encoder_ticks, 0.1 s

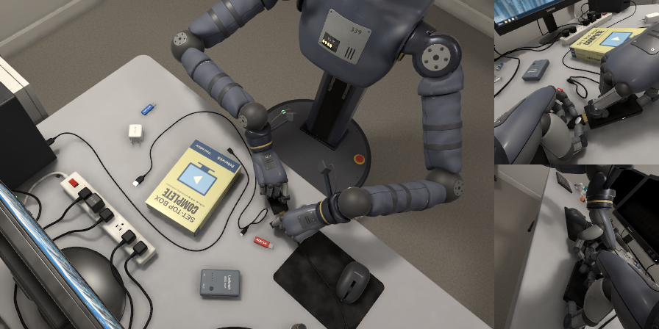R joints 60 26 -76 107 -130 51 -161, 486 70 6, 10 17 -98, 48 85 20, 35, tips 15 12 110, 15 82 110, 7 43 74, -10 40 66, -22 39 59. L joints 35 39 -33 104 63 -70 17, 534 136 2, -16 -31 -94, -89 45 0, 7, tips 19 -31 108, 18 -61 109, 6 -45 62, -10 -44 56, -22 -42 51. Torso joints 530. Base. Camera 956 232 1028, -42 -23 -88, -59 80 7
2732,2348,1188,3265,571,2628,217,35,15,12,110,15,82,110,7,43,74,-10,40,66,-22,39,59,2447,2488,1668,3228,2764,1252,2244,7,19,-31,108,18,-61,109,6,-45,62,-10,-44,56,-22,-42,51,530,0,0,2048

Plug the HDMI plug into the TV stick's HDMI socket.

2732,2341,1180,3251,576,2634,212,36,15,13,110,14,83,114,7,43,74,-10,40,66,-21,39,60,2458,2479,1655,3225,2756,1230,2268,0,22,-57,89,24,-36,91,6,-45,62,-10,-44,55,-22,-42,51,529,0,0,2048
